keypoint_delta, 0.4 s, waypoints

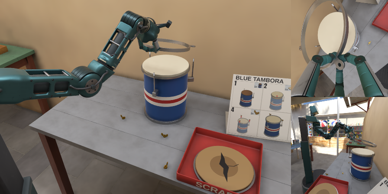R 19 406 993, 21 88 43, -39 48 -78, 0, tips 0 -13 154, 3 2 145, -5 3 144. Base. Camera 831, -2 55 83, 100 4 0

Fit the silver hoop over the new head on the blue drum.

R498576478525461544507504498t500537472i472484474m523487479 B500500500
